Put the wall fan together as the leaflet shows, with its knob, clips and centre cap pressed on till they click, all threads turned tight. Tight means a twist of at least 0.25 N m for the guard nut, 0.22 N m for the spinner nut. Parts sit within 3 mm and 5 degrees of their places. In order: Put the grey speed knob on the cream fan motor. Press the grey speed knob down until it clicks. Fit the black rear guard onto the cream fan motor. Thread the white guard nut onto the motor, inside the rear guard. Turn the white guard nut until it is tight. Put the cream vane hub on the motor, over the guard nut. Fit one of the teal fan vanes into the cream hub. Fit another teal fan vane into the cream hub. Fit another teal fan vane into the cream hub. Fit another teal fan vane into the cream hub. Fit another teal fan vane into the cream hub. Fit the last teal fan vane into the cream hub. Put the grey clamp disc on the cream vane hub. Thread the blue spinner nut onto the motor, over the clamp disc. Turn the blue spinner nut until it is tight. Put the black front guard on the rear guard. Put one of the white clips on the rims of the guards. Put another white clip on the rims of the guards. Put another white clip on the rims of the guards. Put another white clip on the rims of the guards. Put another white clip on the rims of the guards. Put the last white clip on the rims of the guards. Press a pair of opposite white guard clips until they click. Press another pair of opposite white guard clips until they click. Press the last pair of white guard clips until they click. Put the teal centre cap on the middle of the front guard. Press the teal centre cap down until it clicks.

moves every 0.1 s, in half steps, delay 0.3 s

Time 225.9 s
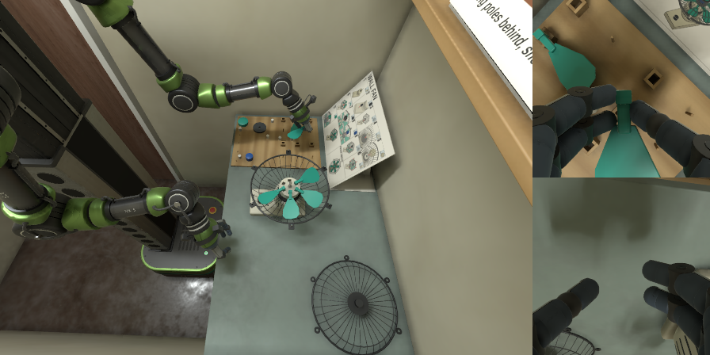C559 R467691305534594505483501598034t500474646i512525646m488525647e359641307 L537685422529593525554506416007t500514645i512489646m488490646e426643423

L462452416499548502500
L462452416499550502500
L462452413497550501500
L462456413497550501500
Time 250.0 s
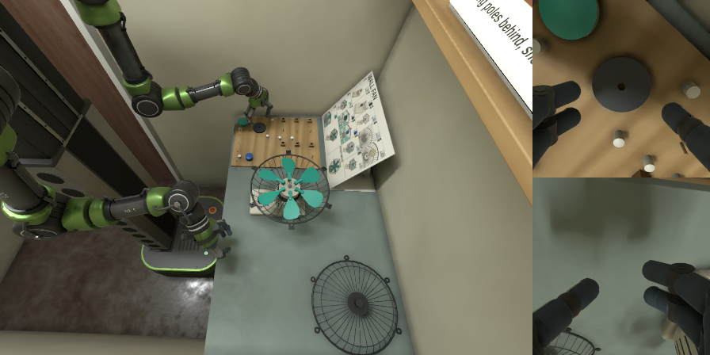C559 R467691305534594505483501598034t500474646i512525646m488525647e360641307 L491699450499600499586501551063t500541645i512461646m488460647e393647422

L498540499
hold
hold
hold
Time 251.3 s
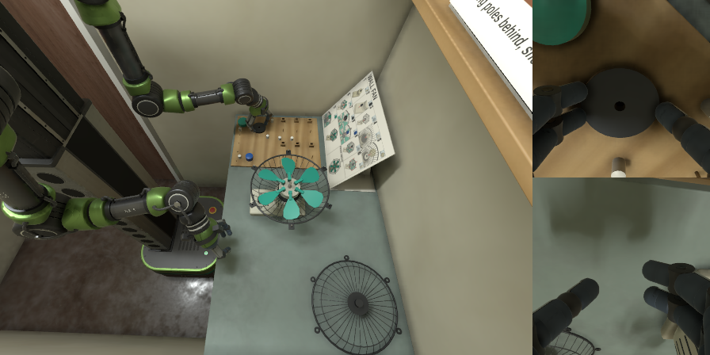C559 R467691305534594505483501598034t500474646i512525646m488525647e360641307 L491710449499600499586501551051t500535645i512467647m488466647e393647422

Lt500493499i500503499m500505499
Lt500494499i500504499m500505499
L497500501t500494499i500505499m500505499
Lt500495499m500506499
L497500501t500495499i500505499
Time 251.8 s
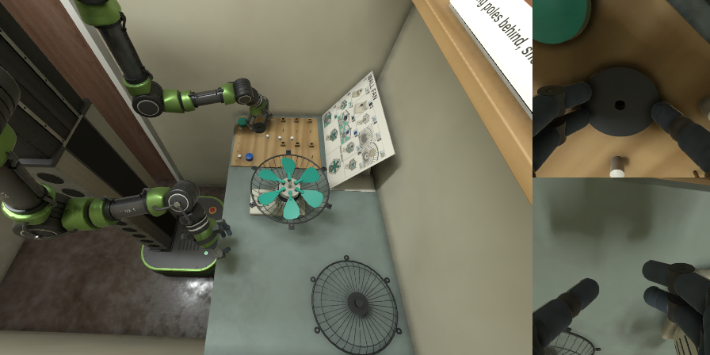C559 R467691305534594505483501598034t500474646i512525646m488525647e360641307 L491710449499600499586501552045t500531645i512469646m488468646e393647422

Lt500494499i500506499m500507499
Lt500493499
L498496499t500492498i500507499m500508499
L498494499t500491498i500508499
L500490500t500490498m500509499
L500484500t500489497i500509498m500510498
L500476500
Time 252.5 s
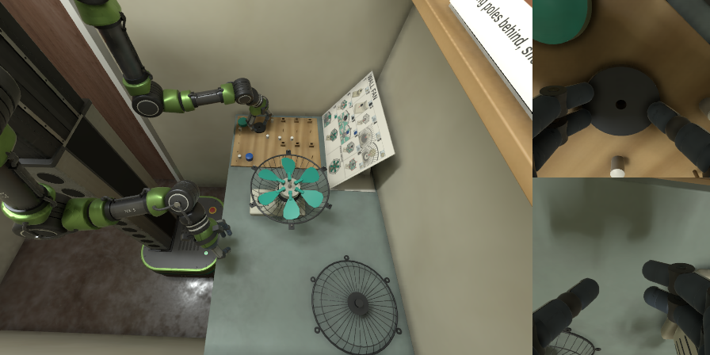C559 R467691305534594505483501598034t500474646i512525646m488525647e360641307 L491710449499600500586501552042t500529645i512471646m488469646e393647422

L498470499t500487497i500511498m500511497
L497474501
Lt500486496i500512497m500513497
hold
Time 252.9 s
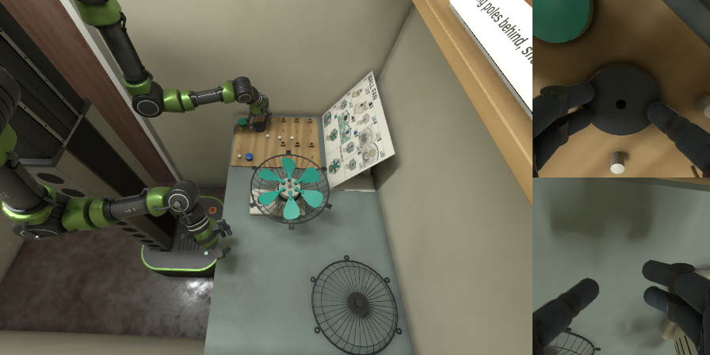C559 R467691305534594505483501598034t500474646i512525646m488525647e360641307 L491707449499600499585501552042t500529645i512471646m488470647e393647422

hold
hold
L506482476
L513464453
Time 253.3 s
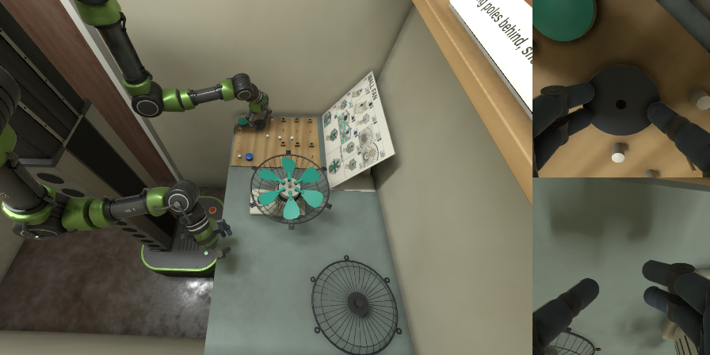C559 R467691305534594505483501598034t500474646i512525646m488525647e360641307 L491705450499600499585501552042t500529645i512471646m488470647e393647422

L520444422
L524434405
L525430389
L525430385
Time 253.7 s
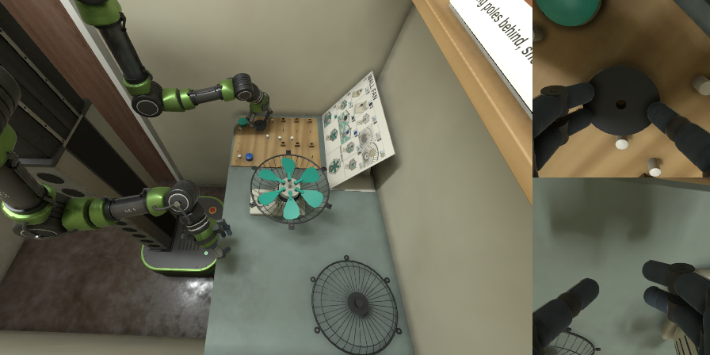C559 R467691306534594505483501598034t500474646i512525646m488525647e360641307 L493701444499600500585501552042t500529645i512471646m488470647e393647422

L524430382
L524430382
L525428380
L525430380
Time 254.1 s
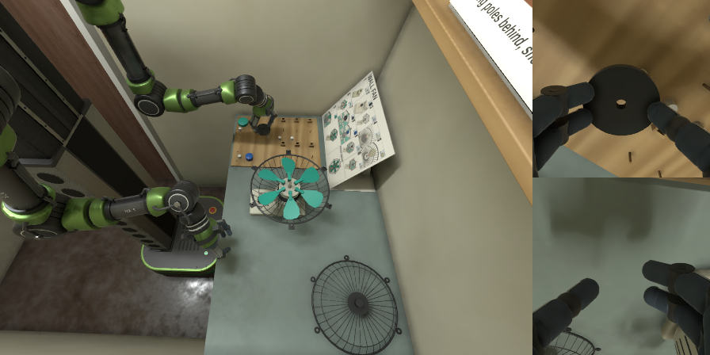C559 R467691305534594505483501598034t500474646i512525646m488525647e360641307 L497690426499600500585501552042t500529645i512471646m488470647e398647423

L525430380
L525434380
L528438380
L530446376
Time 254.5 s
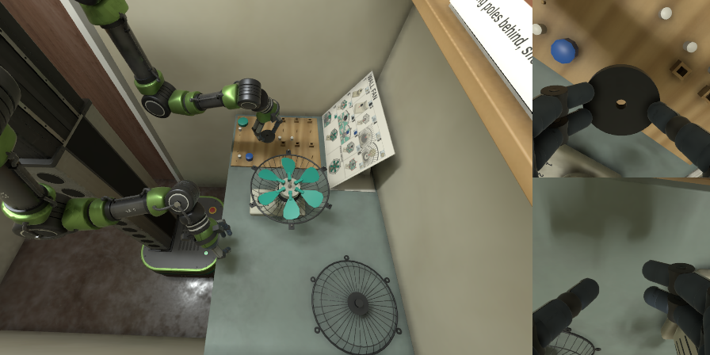C559 R467691305534594505483501598034t500474646i512525646m488525647e360641307 L502679407499600500585501552042t500529645i512471646m488470647e407646420

L534454373
L535462370
L536468368
L538472369
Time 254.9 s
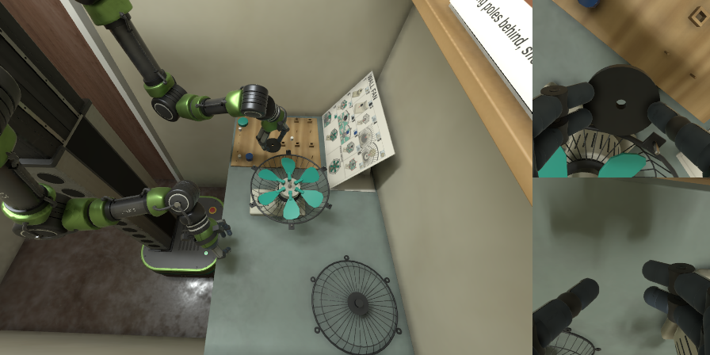C559 R467691305534594505483501598034t500474646i512525646m488525647e360641307 L507670387499600500585501552042t500529645i512471646m488470647e419644412

L539478372
L541484377
L540494397
L535498419
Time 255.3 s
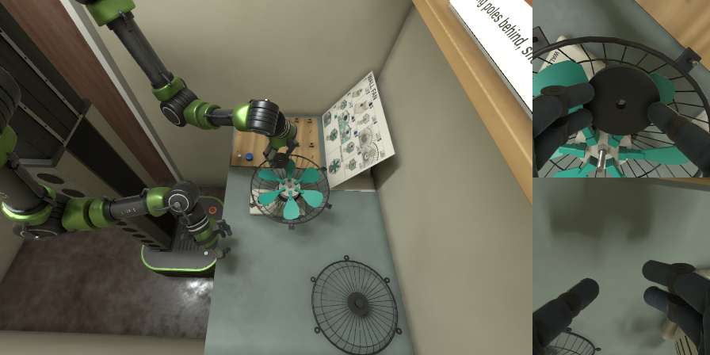C559 R467691305534594505483501598034t500474646i512525646m488525647e359641307 L513665366499600500585501552042t500529645i512471646m488470647e430638401

L521502450
L510500476
hold
hold
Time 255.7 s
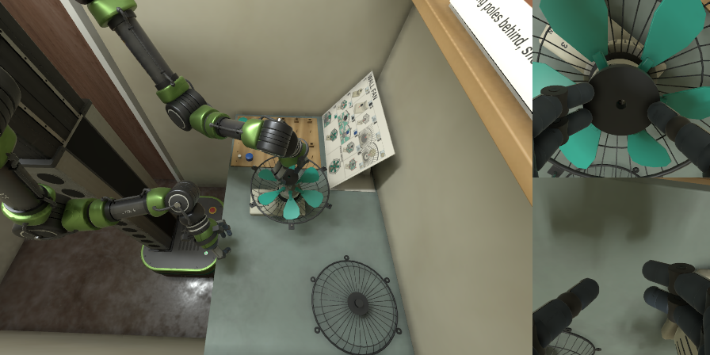C559 R467691305534594505483501598034t500474646i512525646m488525647e359640307 L519665351499600500585501552042t500529645i512471646m488470647e438632392

hold
hold
L499502502
L499506502
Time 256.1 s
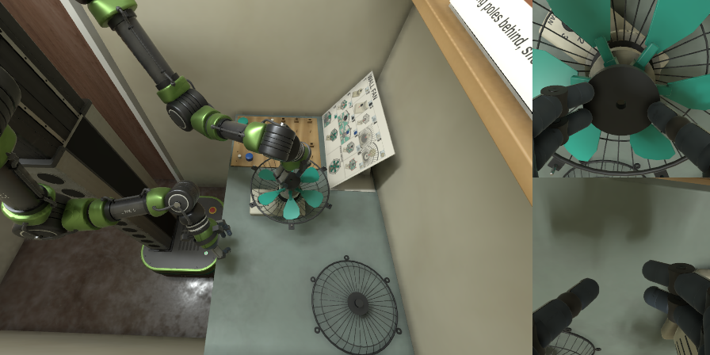C559 R467691305534594505483501598034t500474646i512525646m488525647e359640307 L520665350499600500585501552042t500529645i512471646m488470647e439631391

L497508501
L496506503
L496504503
L496504503
L499504502
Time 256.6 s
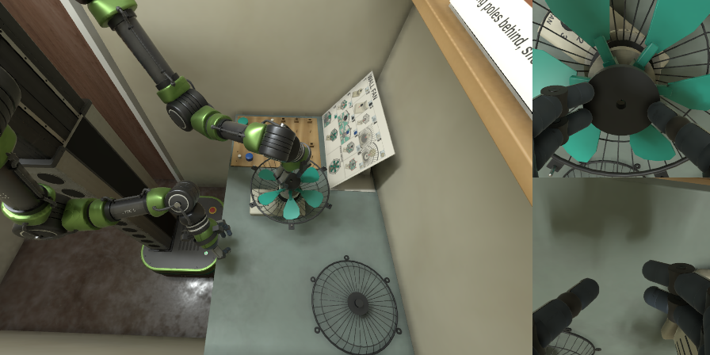C559 R467691305534594505483501598034t500474646i512525646m488525647e359640307 L520666350499600500585501552042t500529645i512471646m488470647e438631392

L499506502
L499506502
L497508501
L497510501
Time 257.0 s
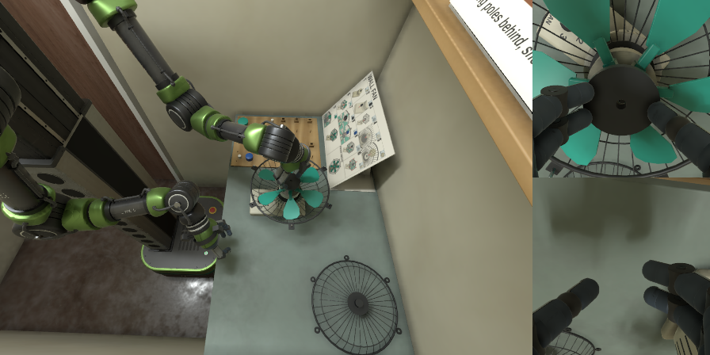C559 R467691305534594505483501598034t500474646i512525646m488525647e359640307 L520667350499600500586501552042t500529645i512471646m488470647e438632392

L497512501
L496512503
L498514504
L499514502
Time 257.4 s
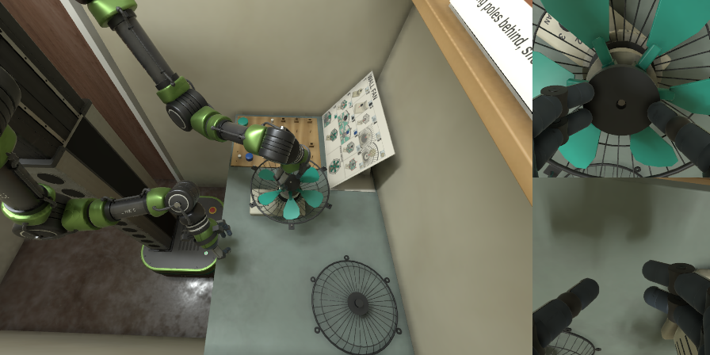C559 R467691305534594505483501598034t500474646i512525646m488525647e359640307 L520669350499600500585501552042t500529645i512471646m488470647e438632392

L499512502
hold
L497504501
hold
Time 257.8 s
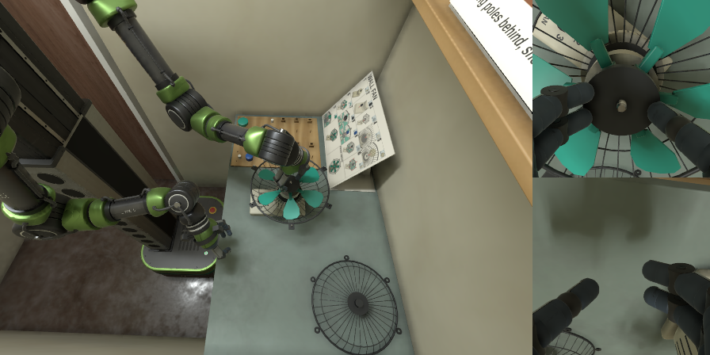C559 R467691305534594505483501598034t500474646i512525646m488525647e359640307 L520671350499600500585501552042t500529645i512471646m488470647e438632392

hold
hold
Lt500485496
Lt500489497i500509498m500509498
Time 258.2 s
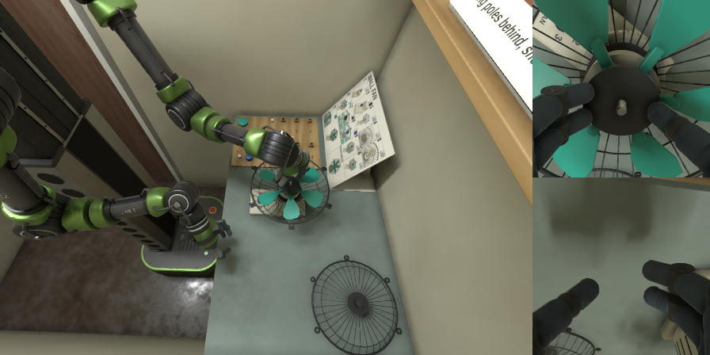C559 R467691305534594505483501598034t500474646i512525646m488525647e359640307 L520672350499600500585501552042t500529645i512471646m488470647e437632392

Lt500499499i500501499m500501499
Lt500507501i500494500m500495500
Lt500509501i500492500m500493500
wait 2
L498498504t500501500m500499500
hold
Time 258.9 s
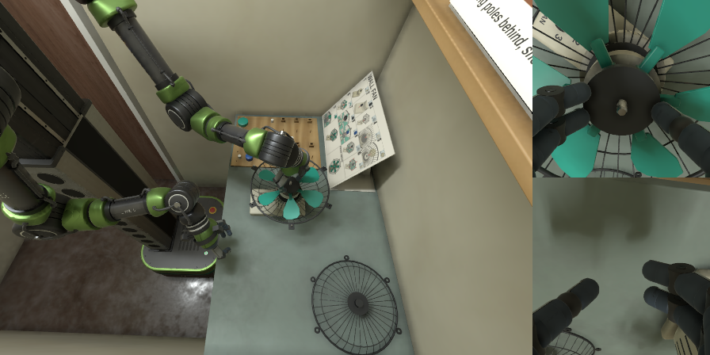C559 R467691305534594505483501598034t500474646i512525646m488525647e359640307 L520672350499600500585501552054t500536645i512465646m488465647e437632392

hold
L497496501
L497484501
L497472501
L499472502
hold
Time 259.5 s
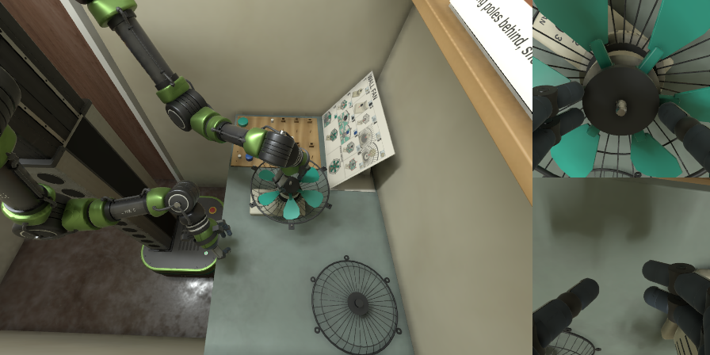C559 R467691305534594505483501598034t500474646i512525646m488525647e359640307 L520672350499600500585501552058t500538645i512463646m488463647e437632392

L499490502
hold
hold
hold
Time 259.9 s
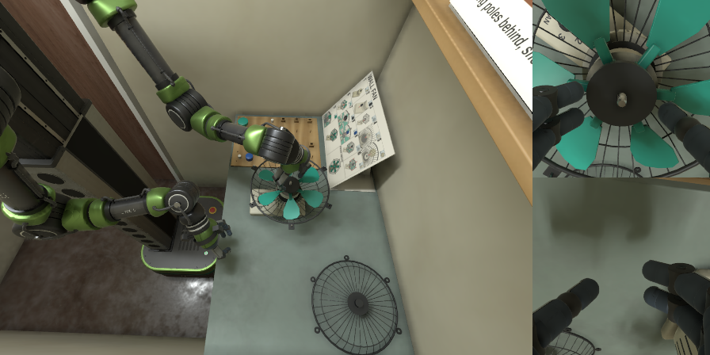C559 R467691305534594505483501598034t500474646i512525646m488525647e359640307 L520668350499600500586501552058t500538645i512463646m488463647e438632392

R499496502 L496496503
R499488502e502488501 L496488503e500488500
R499472502e502474501 L497472501e500474500
R497454501e500458500 L497454501e502456501
R497438501e500450500 L497438501e503446499
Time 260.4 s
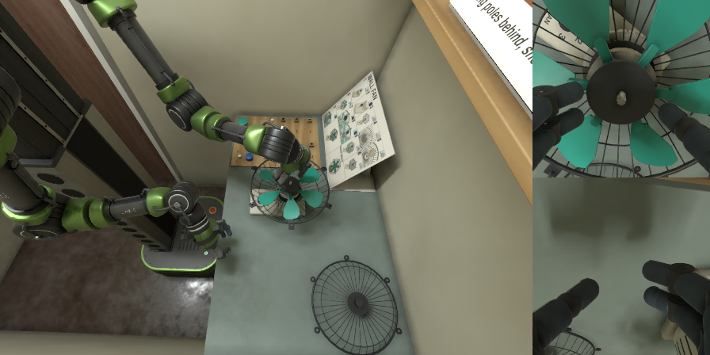C559 R467691305534594505483501598034t500474646i512525646m488525647e359640307 L520668350499600500585501552058t500538645i512463646m488463647e438631392

R497434501e502446501 L497434501e503442499
R497434501e502444501 L499434502e503442499
R499440502e502444501 L499440502e502442501
R499440502e502444501 L499440502e502442501
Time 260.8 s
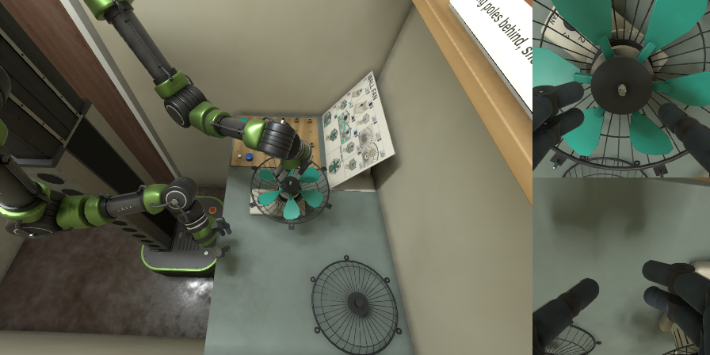C559 R467683305534594505483501598034t500474646i512525646m488525647e359633308 L520660350499600500585501552058t500538645i512463646m488463647e438624392

R498444504e502444501 L498442504e502444501
R496444503e500444500 L496444503e502444501
R496444503e500444500 L496444503e500444500
R497444501e500444500 L497444501e500444500
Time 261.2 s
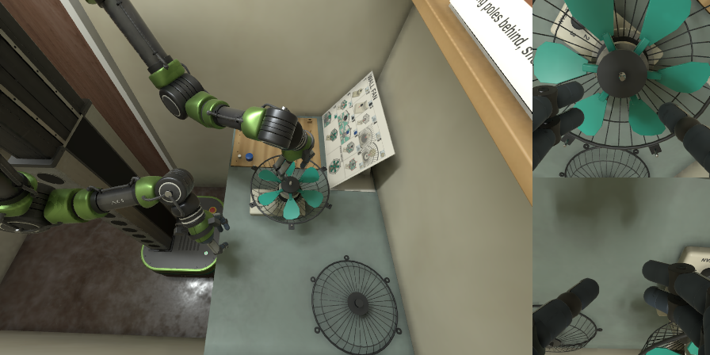C559 R467674305534594505483501598034t500474646i512525646m488525647e360624308 L520651350499600500585501552058t500538645i512463646m488463647e438615392

R499450502e502444501 L497450501e499444502
R499464502e502454501 L499464502e499454502
hold
hold
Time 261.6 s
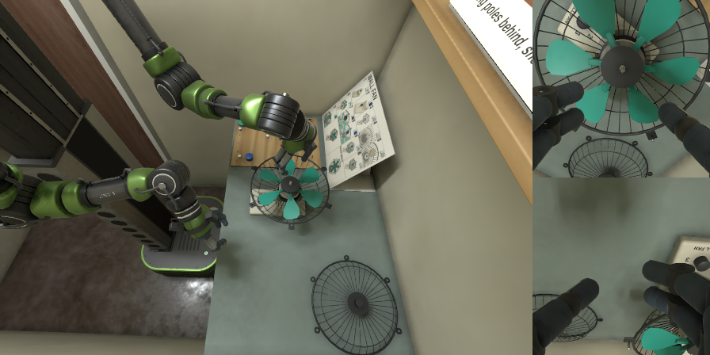C559 R467665305534594505482501598034t500474646i512525646m488525647e359615307 L520642350499600500585501552058t500538645i512463646m488463647e438606392

hold
hold
R497498501 L494510515498482499500t500497500i500503500m500503500
L492526529496462498500t500495500i500505500m500505500
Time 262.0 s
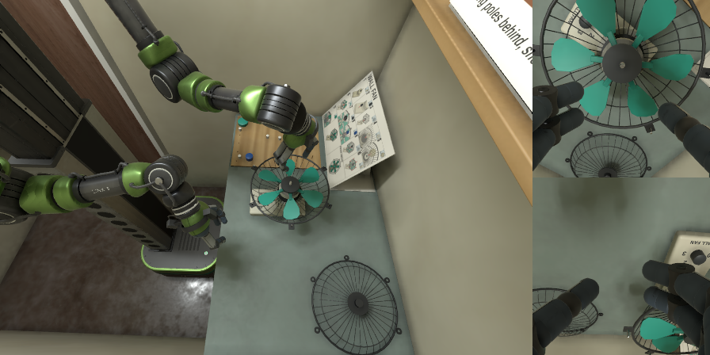C559 R467662305534594505482501598034t500474646i512525646m488525647e360611307 L520639350499600500585501552058t500538645i512463646m488463647e438602392

L491540549495438497500t500495500m500505500
L493546562493422496500t500495500i500505500m500505500
L493548571491414495500t500498500i500501500m500501500
L493550575489410495500t500493498i500505499m500506499
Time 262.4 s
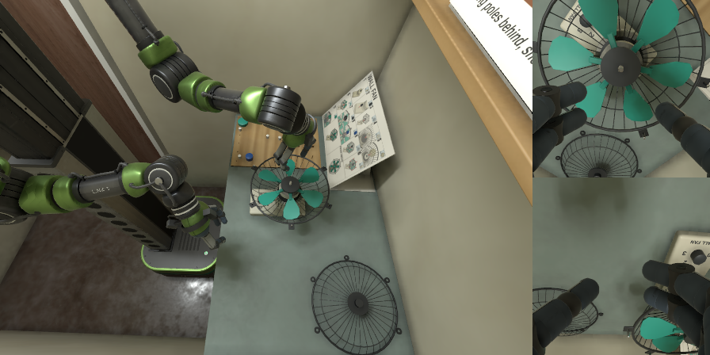C559 R467662305534594506482501598034t500474646i512525646m488525647e359611307 L519642353500600498576502565050t500534645i512467646m488467647e437603393

L486556576488410494500t500497500i500502500m500502500
L478558574485410490500t500492498i500506499m500507499
L468562571483412489500t500502501i500500501m500500501
L458566568480412485500
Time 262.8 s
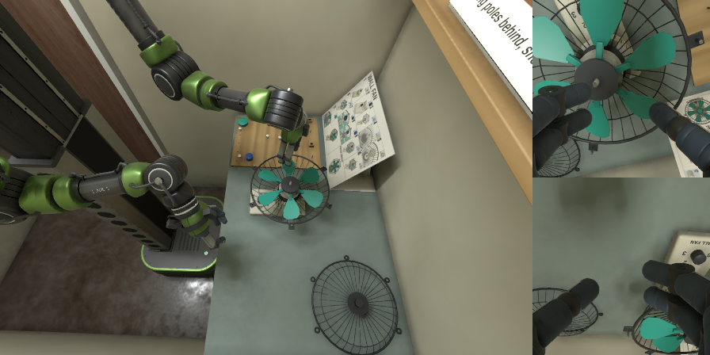C559 R467662305534594505482501598034t500474646i512525646m488525647e359611308 L518651365505600493537505593040t500528645i512471646m488471646e437605398

L452568567478414486500m500497500
L450566567476414485500
L453560566475414487500
L457556566476414490500
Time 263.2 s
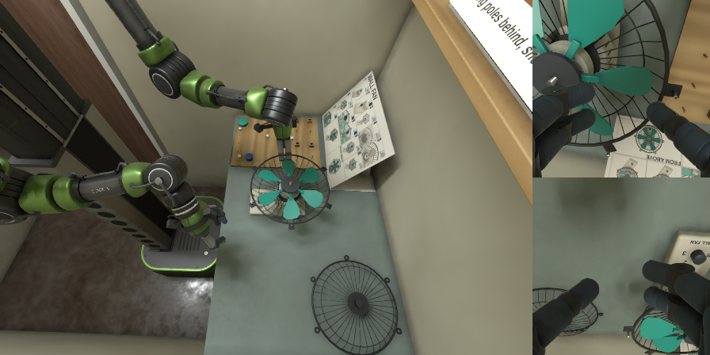C559 R467662305534594505482501598034t500474646i512525646m488525647e359611307 L513661375517598487490515598041t500530645i512471647m488472647e429610406

L462552566477414493500
L463548564476416494500
L464546560477416497500
L465542559476416499500
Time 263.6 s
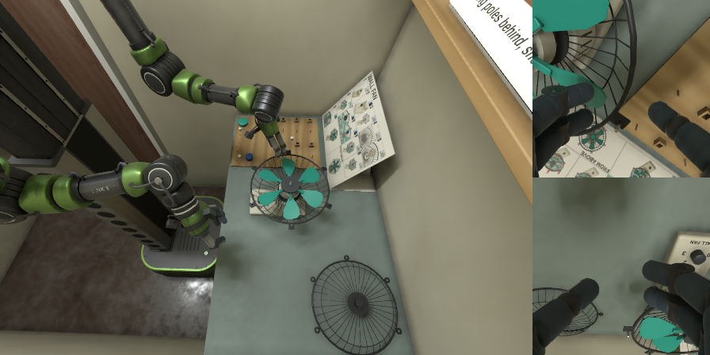C559 R467662305534594505482501598034t500474646i512525646m488525647e359611308 L507671386530594485448529580042t500530646i512471647m488471646e420615413

L465540554478416504500
L464540549478416507500
L462538539480416512500
L458538530482416518500
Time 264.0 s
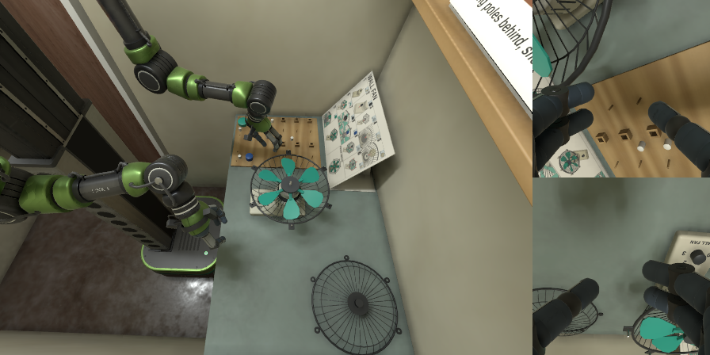C559 R467662305534594505482501598034t500474646i512525646m488525647e359611308 L501678395537592489418538543042t500530646i512471647m488471646e412616418

L457536518485416524500
L453538512488416528500
L450540506492416529500
L448544505494414529500
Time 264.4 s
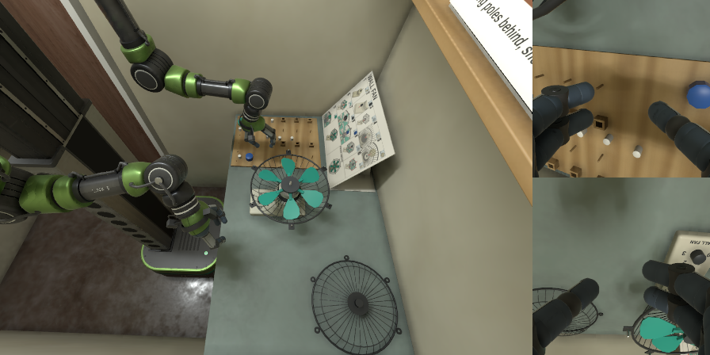C559 R467662305534594505483501598034t500474646i512525646m488525647e360611308 L495684401533594496406533498042t500530646i512471647m488471646e410617420

L446548508498414526500
L446550513501414521500
L452548516502426514500
L460540516500440509500
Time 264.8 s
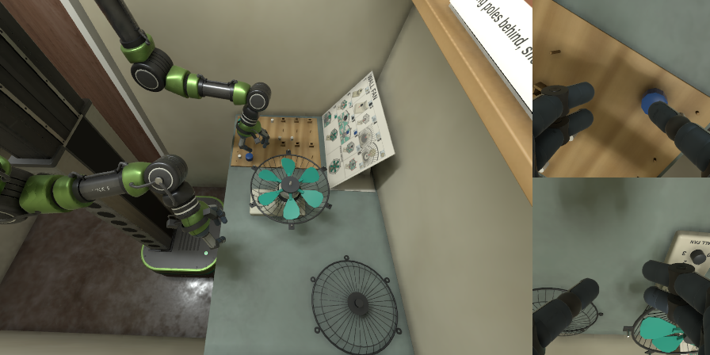C559 R467662305534594505483501598034t500474646i512525646m488525647e360611308 L488691402517598505414518453042t500530646i512471647m488471646e409617421

L474526511500462504500
hold
hold
hold
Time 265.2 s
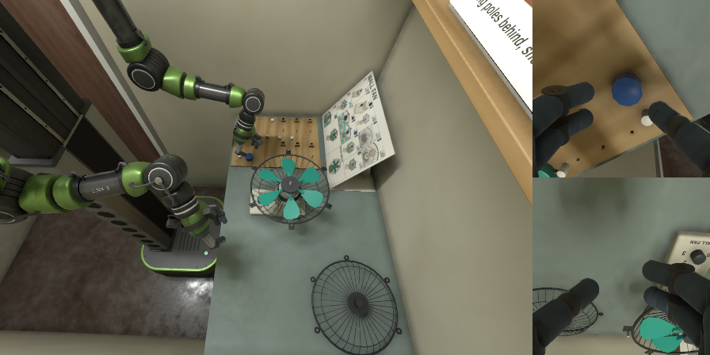C559 R467662305534594505482501598034t500474646i512525646m488525647e360611308 L481698404508599510435513425042t500530646i512471647m488471646e405617422

hold
L499526502
L499552502
L499564502
L500558500
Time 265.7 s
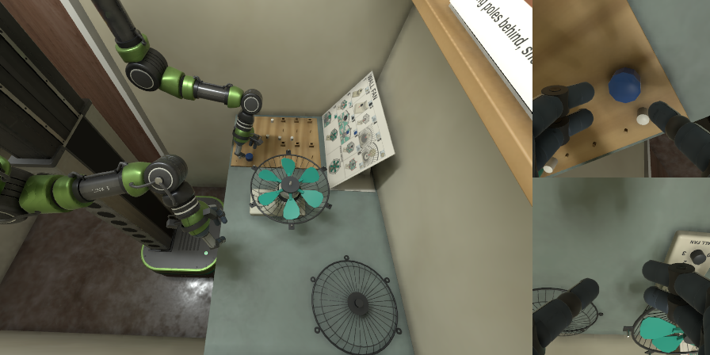C559 R467662305534594505483501598034t500474646i512525646m488525647e360611308 L480699404507599510437512423042t500530646i512471647m488471646e405617422

L497538501
hold
hold
hold
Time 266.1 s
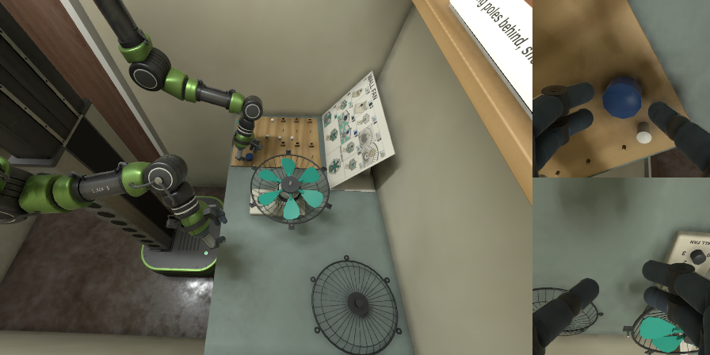C559 R467662305534594505483501598034t500474646i512525646m488525647e360611308 L480709405507599510437512423042t500530646i512471647m488471646e409617421

hold
L498500499
Lt500495500i500506500m500504500
hold
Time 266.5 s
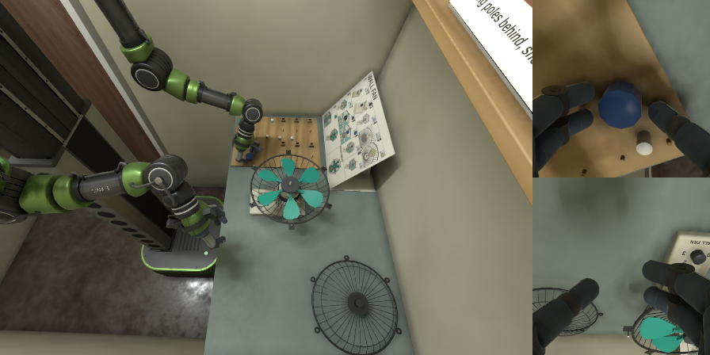C559 R467662305534594505483501598034t500474646i512525646m488525647e359611308 L480710405507599510437513423042t500530646i512471647m488471646e409617421

Lt500495500i500506500m500504500
Lt500495500i500506500m500504500
Lt500495500i500506500m500504500
Lt500495500i500506500m500504500
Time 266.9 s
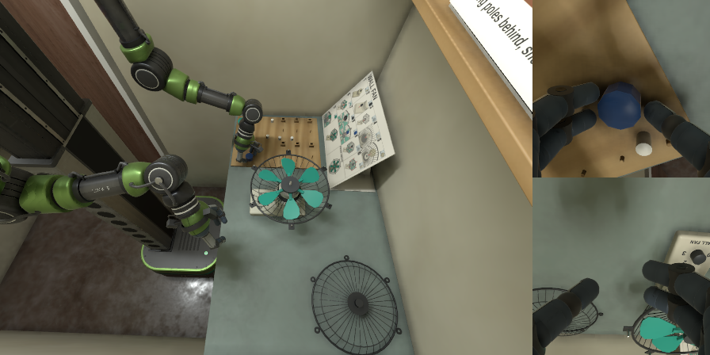C559 R467662305534594505483501598034t500474646i512525646m488525647e360611308 L480710405507599510437513423033t500525646i512476647m488474646e409617421

Lt500500499i500500499m500504500
Lt500501499i500500499m500504500
Lt500496499i500505499m500501500
Lt500489498i500509498m500503499
